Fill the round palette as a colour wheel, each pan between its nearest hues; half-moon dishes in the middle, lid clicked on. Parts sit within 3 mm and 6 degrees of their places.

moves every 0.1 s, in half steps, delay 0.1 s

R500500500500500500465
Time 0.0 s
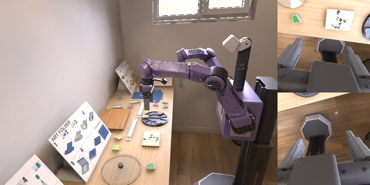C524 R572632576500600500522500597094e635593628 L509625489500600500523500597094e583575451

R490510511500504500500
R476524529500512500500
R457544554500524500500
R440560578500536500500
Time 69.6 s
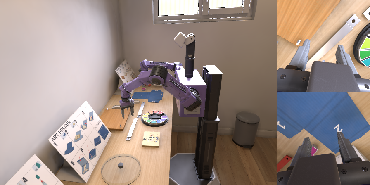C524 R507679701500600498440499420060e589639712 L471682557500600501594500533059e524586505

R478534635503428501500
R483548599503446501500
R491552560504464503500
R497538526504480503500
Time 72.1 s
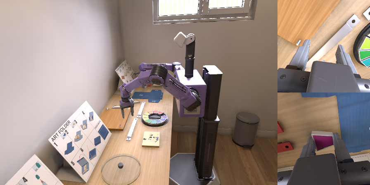C524 R504690720500600500476500403042e588639712 L471682557500600501594500533059e524586505

R492420391499520498500
R489456361501522497500
R488482346499526498500
R490494341499528498500
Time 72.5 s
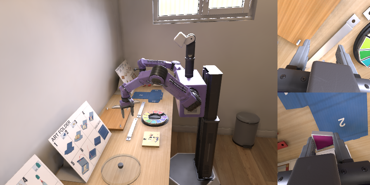C524 R502676700500600501464501407042e585636712 L471682557500600501594500533059e524586505

R494500339497530499500
R498502337497530499500
R505502338498532501500e432456484
R514500338498534501500
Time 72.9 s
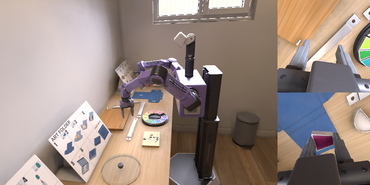C524 R501676671501600501447501415042e576629711 L471682557500600501594500533059e524586505

R525500339498534501500
R535500341497534499500
R546502345497534499500
R556502349497534499500e426438447
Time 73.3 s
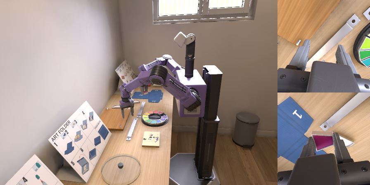C524 R505676642500600501431501428042e562619706 L471682557500600500594500533059e524586506

R567502353497534499500e426436433
R575500356497532499500e427434422
R581500359497532499500e430430409
R585502362497530499500e434430394
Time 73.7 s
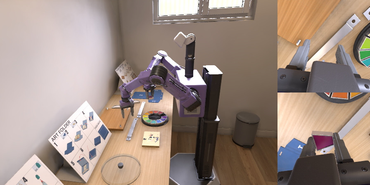C524 R517676616500600501417500444042e549606694 L471682557500600500594500533059e524586505

R588506365499528498500e440432378
R586522370499524498500e442444366
R579546378497522499500e443462359
R563566404496518497500
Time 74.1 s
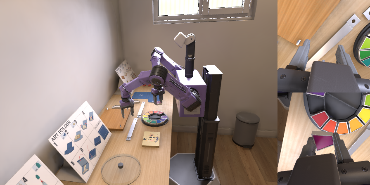C524 R532678592500600502409500459042e537593672 L471682557500600501594500533059e524586506

R540572441496514497500
R520560473
hold
R502512499
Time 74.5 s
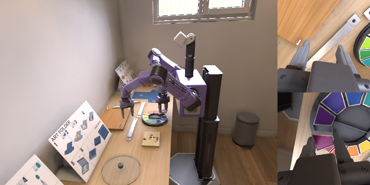C524 R539690581501600500406501466042e529592653 L471682557500600501594500533059e524586506

hold
hold
hold
R500518500
R502536499501502502500
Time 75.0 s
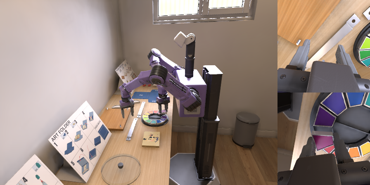C524 R539691581501600500406501466042e529593653 L471682557500600501594500533059e524586505

R502542499e485516478
R501534497
R500520500
hold
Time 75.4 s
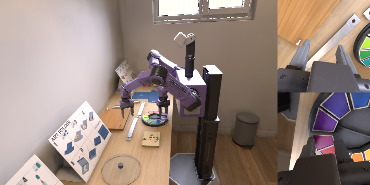C524 R539697581500600500406500467042e527595649 L471682557500600501594500533059e524586505

hold
hold
R500500500500500500523
hold
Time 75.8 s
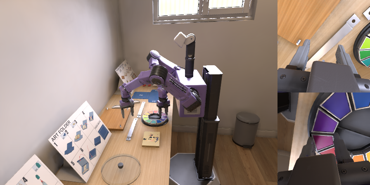C524 R539698581500600500406500467042e526595649 L471682557500600501594500533059e524586505

hold
hold
R500486500
R500460500
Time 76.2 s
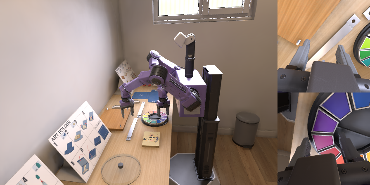C524 R539698581500600500406500467065e526595649 L471682557500600501594500533059e524586505

R490430511500510500500
R473406533500528500500e549464574
R451408559500546500500e559470596
R430436585500560500500e562486606
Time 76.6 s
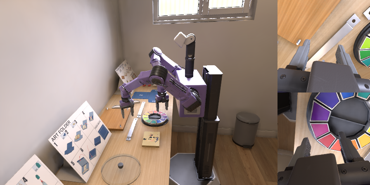C524 R536685584500600500403500477065e532591656 L471682556500600501594500533059e524586505

R414468603500572500500e559500600
R405488612502580499500e554510590
R404496615502586499500
R404500615502590499500
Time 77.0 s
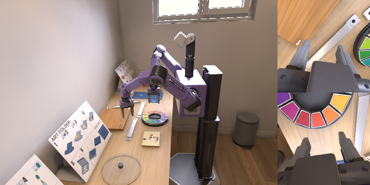C524 R521678603500600499402500522065e542590675 L471682557500600501594500533059e524586505

R404502615502592499500
R402502615502592499500e532510538
R401502618503588501500e523512529
R401502618503584501500e513512523
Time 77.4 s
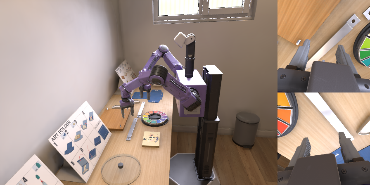C524 R503678623501600499430501571065e550592684 L471682557500600501594500533059e524586505

R404508615503578501500e502512513
R407520611503570501500
R423534594503556501500
R445544566503540501500
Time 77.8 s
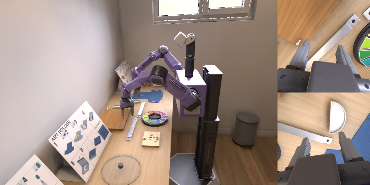C524 R486680644501600500470501595065e551594688 L471682557500600501594500533059e524586505

R469538537501522502500
R488524517501510502500
hold
hold
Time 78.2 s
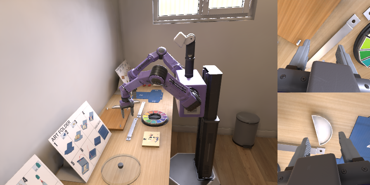C524 R481686650500600500484500599065e548597687 L471682557500600501594500533059e524586505

hold
hold
R500528500
R500554500e480522501
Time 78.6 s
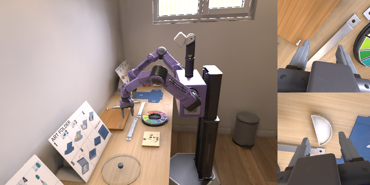C524 R481687650500600500484500599065e548597687 L471682557500600501594500533059e524586505

R500566500e476526500
R498556501e479524501
R500534500
hold
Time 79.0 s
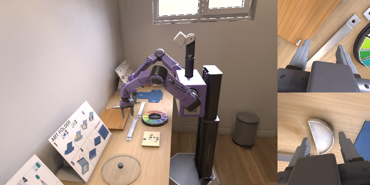C524 R481697650500600500484500599065e544601687 L471682557500600501594500533059e524586505

hold
hold
R500500500
R500500500500500500460
R500500500500500500460
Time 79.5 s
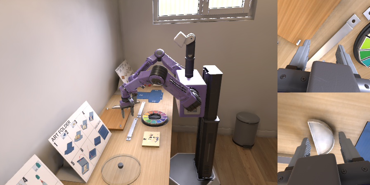C524 R481698650500600500484500599065e544601688 L471682557500600501594500533059e524586505

R500500500500500500460
R500500500500500500490
R500494500500500500490
R500470500500500500490
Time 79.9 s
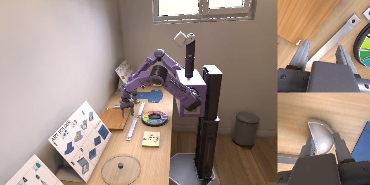C524 R481698650500600500484500599045e543601688 L471682557500600501594500533059e524586505

R503438496
R515404475500504500500e534458493
R532388447500510500500e538446482
R553410412502514499500e529442468
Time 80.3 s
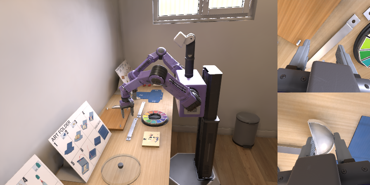C524 R482686648499600500485500599045e547597687 L471682557500600501594500533059e524586505

R571446384501516497500e515442453
R581480368499518498500e502446439
R583494363499520498500e495448429
R585500362499520498500e492452419
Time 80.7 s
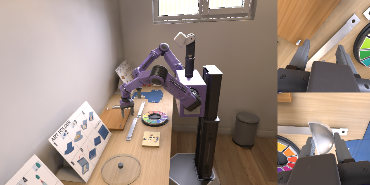C524 R494677627500600501496499600045e551587680 L471682557500600501594500533059e524586505

R587500361499520498500e493454410
R587502361497520499500e494458403
R587506361497520499500e495464396
R585524366497518499500e489474388
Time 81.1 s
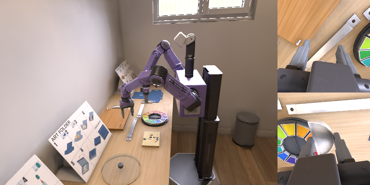C524 R510677602500600501508499600045e550578663 L471682557500600501594500533059e524586505

R576540377497514499500e484488383
R555556412497510499500e479500401
R532560447497508499500e479510428
R514542478e484510461
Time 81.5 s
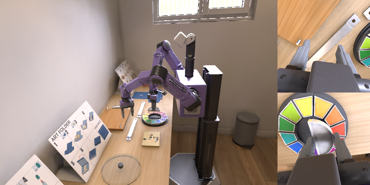C524 R522684583500600501517499599045e547574643 L471682556500600501594500533059e524586506

R505520493e493506486
Re498502496
R502500499
hold
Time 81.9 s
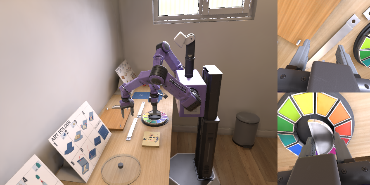C524 R523688581500600500518500598045e546576638 L471682557500600501594500533059e524586505

hold
hold
R500518500
R498536501
R498542501
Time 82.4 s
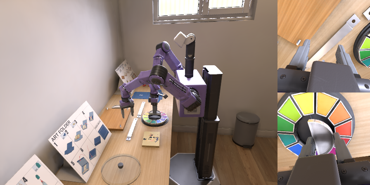C524 R523689581500600500518500598045e545576637 L471682557500600501594500533059e524586505

R498534501
R500518500
hold
hold
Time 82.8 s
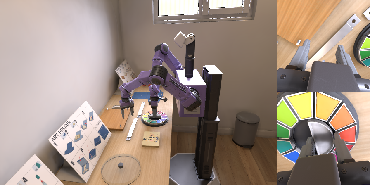C524 R523696581500600500518500598045e543578633 L471682557500600501594500533059e524586505

hold
R502500499500500500520
hold
hold
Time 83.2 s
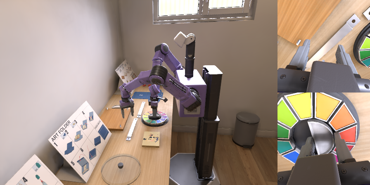C524 R523696581500600500518500598062e543578633 L471682557500600501594500533059e524586505

hold
R499486503
R495460504e510490531
R479432512500498500500e516486557
R453412527500496500500e516490575
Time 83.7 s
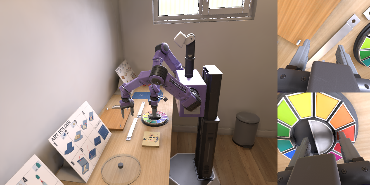C524 R523693581500600500518500598065e544577635 L471682557500600501594500533059e524586505

R420420547500494500500e505502580
R395448563500492500500e487518570
R378478574502492499500e470532559
R372496579502490499500e462540549
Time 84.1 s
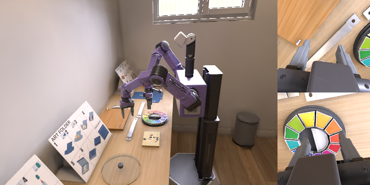C524 R508679590500600499514501599065e543578651 L471682557500600501594500533059e524586505

R370502580503490501500e458546542
R372502579501490502500e457548536
R370502580501490502500e458550529
R369502578501488502500e457554521
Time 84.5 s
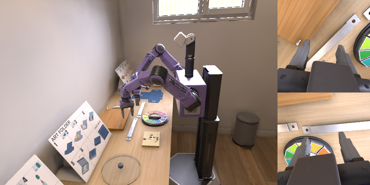C524 R487678603500600500509500600065e537585657 L471682557500600501594500533059e524586505

R369504578501488502500e454558511
R369504578501490502500e453562503
R371508577501492502500e450568493
R376518575501492502500e445578482
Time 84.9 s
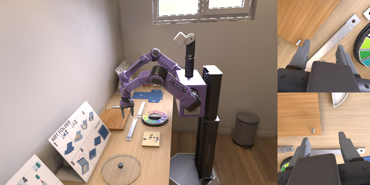C524 R460678619501600500501500600065e527599660 L471682557500600501594500533059e524586505

R396532561501494502500e451576477
R427544542e463566478
R460542523502498504500
R484526508
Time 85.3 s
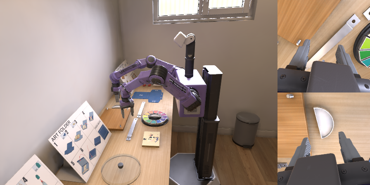C524 R444683629501600499498501600065e520609657 L471682557500600501594500533059e524586505

hold
hold
hold
hold
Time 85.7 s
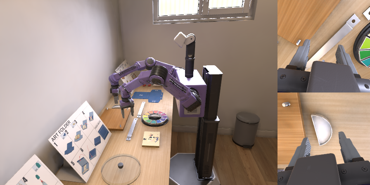C524 R442686630500600500497500600065e519611656 L471682557500600501594500533059e524586505

hold
R500526500500498500500
R500552500
R501566502
R500556500
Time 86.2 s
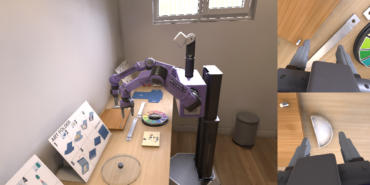C524 R442690630500600500496500600065e519613656 L471682557500600501594500533059e524586505

R500534500
hold
hold
hold
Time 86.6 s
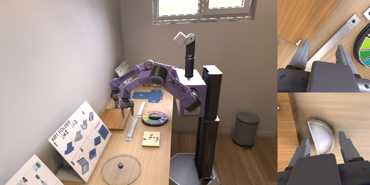C524 R442698630500600500496500600065e517616656 L471682557500600501594500533059e524586505

R500500500
R500500500500500500460
R500500500500500500460
R500500500500500500460
R500500500500500500490
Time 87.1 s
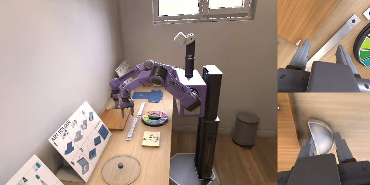C524 R442698630500600500496500600045e517616656 L471682557500600501594500533059e524586505

R500494500500498500490
R500470500500496500490
R505436497500490500500
R523400483500468500500e521450516
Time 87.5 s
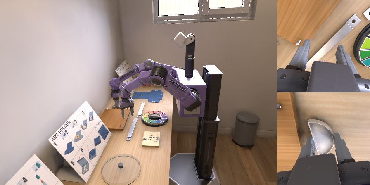C524 R442693630500600500494500600044e518614656 L471682557500600501594500533059e524586505

R547386464500440500500e533436527
R578408441500412500500e539438535
R604444421502396499500e537450536
R615478412501388497500e530470535
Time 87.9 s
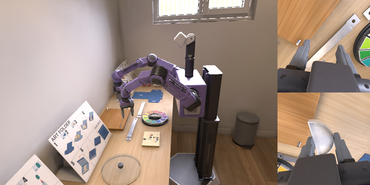C524 R451678622499600500456500590044e523605660 L471682557500600501594500533059e524586505

R614492410501384497500e520484528
R610498414499382498500e513496523
R609500417500380500500e506502517
R605500419500380500500e500508509
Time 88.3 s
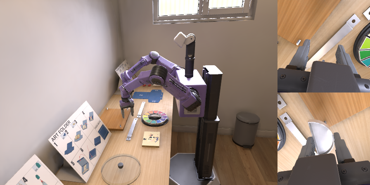C524 R474676605499600500404499528044e528601666 L471682557500600501594500533059e524586505

R605500419500382500500e494512501
R605500419499382498500e488516493
R609500417499382498500e482516482
R613502413499382498500e477518471
